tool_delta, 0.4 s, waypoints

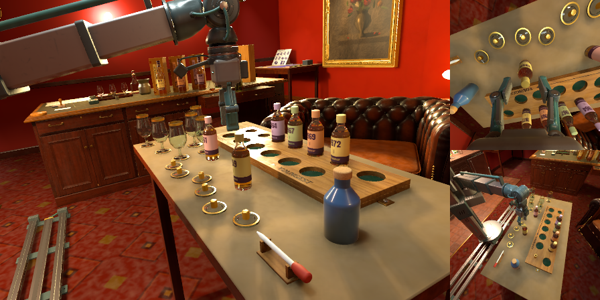R -4 146 639, 0 100 0, -20 0 98, 52. Base. Camera 309, -3 31 95, 100 9 0

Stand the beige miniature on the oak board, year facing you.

R480501533 B500500500
